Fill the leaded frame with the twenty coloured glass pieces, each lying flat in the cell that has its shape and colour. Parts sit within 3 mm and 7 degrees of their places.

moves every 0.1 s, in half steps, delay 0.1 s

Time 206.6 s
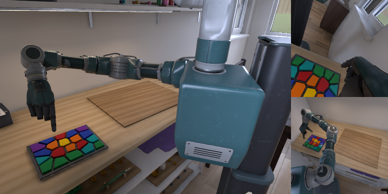C525 R422587388500600500551500414072t515488623i516606624m506544574r490540566l478539559e476557444

done
